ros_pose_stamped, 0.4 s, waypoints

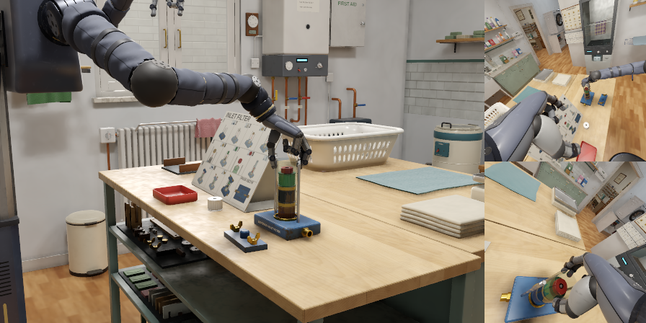R 525 -467 180, 0 0 -100, 84 -55 0, 50, tips 16 15 124, 24 80 125, 6 80 125, -10 40 61, -21 40 55. L 425 -7 592, -26 -23 -94, -67 75 0, 47, tips 15 -4 125, 15 -89 126, 6 -43 74, -10 -40 66, -21 -39 59. Camera -324 -1482 436, 56 81 -19, 82 -57 0
right_pose: {position: {x: 0.5248, y: -0.4669, z: 0.1803}, orientation: {x: 0.879, y: 0.476, z: -0.002, w: 0.000}}
right_gripper: {position: 0.0498}
right_thumb: {thumb_x: 0.0156, thumb_y: 0.0152, thumb_z: 0.1245}
right_index: {index_x: 0.0241, index_y: 0.0797, index_z: 0.1254}
right_middle: {middle_x: 0.0063, middle_y: 0.0803, middle_z: 0.1252}
right_ring: {ring_x: -0.0099, ring_y: 0.0402, ring_z: 0.0607}
right_little: {little_x: -0.0206, little_y: 0.0398, little_z: 0.0546}
left_pose: {position: {x: 0.4249, y: -0.0072, z: 0.5922}, orientation: {x: 0.351, y: -0.920, z: 0.063, w: 0.165}}
left_gripper: {position: 0.0472}
left_thumb: {thumb_x: 0.0153, thumb_y: -0.0039, thumb_z: 0.1246}
left_index: {index_x: 0.0149, index_y: -0.0890, index_z: 0.1256}
left_middle: {middle_x: 0.0062, middle_y: -0.0433, middle_z: 0.0744}
left_ring: {ring_x: -0.0096, ring_y: -0.0399, ring_z: 0.0662}
left_little: {little_x: -0.0211, little_y: -0.0391, little_z: 0.0595}

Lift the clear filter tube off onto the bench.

right_pose: {position: {x: 0.5249, y: -0.4668, z: 0.2517}, orientation: {x: 0.879, y: 0.476, z: -0.001, w: 0.000}}
right_gripper: {position: 0.0350}
right_thumb: {thumb_x: 0.0157, thumb_y: 0.0358, thumb_z: 0.1203}
right_index: {index_x: 0.0231, index_y: 0.0718, index_z: 0.1244}
right_middle: {middle_x: 0.0061, middle_y: 0.0697, middle_z: 0.1231}
right_ring: {ring_x: -0.0100, ring_y: 0.0407, ring_z: 0.0581}
right_little: {little_x: -0.0207, little_y: 0.0400, little_z: 0.0523}
left_pose: {position: {x: 0.4244, y: -0.0071, z: 0.5923}, orientation: {x: 0.351, y: -0.920, z: 0.063, w: 0.164}}
left_gripper: {position: 0.0475}
left_thumb: {thumb_x: 0.0152, thumb_y: -0.0040, thumb_z: 0.1246}
left_index: {index_x: 0.0149, index_y: -0.0884, index_z: 0.1256}
left_middle: {middle_x: 0.0062, middle_y: -0.0430, middle_z: 0.0742}
left_ring: {ring_x: -0.0096, ring_y: -0.0408, ring_z: 0.0659}
left_little: {little_x: -0.0209, little_y: -0.0399, little_z: 0.0591}
